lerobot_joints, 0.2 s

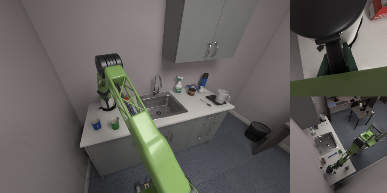R joints -13 52 86 -37 13 49, 1078 198 148, 53 -2 -85, -3 -100 0, 24. Torso joints 816. Base. Camera 23 161 846, 77 -32 -55, -38 -92 0
{"j1.pos": -12.8, "j2.pos": 52.4, "j3.pos": 86.4, "j4.pos": -37.3, "j5.pos": 12.8, "j6.pos": 49.0, "grip.pos": 23, "t1.pos": 815.6, "forward.pos": 0.0, "left.pos": 0.0, "turn_left.pos": 0.0}

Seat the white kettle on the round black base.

{"j1.pos": -12.6, "j2.pos": 52.3, "j3.pos": 86.7, "j4.pos": -42.8, "j5.pos": 12.1, "j6.pos": 54.3, "grip.pos": 0, "t1.pos": 816.0, "forward.pos": 0.1, "left.pos": 0.1, "turn_left.pos": 0.0}
